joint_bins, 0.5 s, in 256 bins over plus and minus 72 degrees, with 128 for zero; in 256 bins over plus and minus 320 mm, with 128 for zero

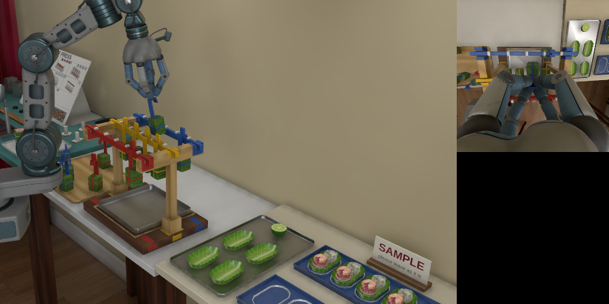R joints -4 16 -3 69 3 103 96, 537 -60 406, 18 -3 -98, -36 -93 -4, 9, tips 0 -14 157, 14 0 156, 0 14 156, -15 0 156. Torso joints 541. Base. Camera 235 -1571 879, 31 87 -39, 95 -32 3

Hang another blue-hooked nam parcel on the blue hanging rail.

127 129 145 134 126 123 130 0 128 128 128 128 128 128 128 128 128 128 128 128 128 128 128 128
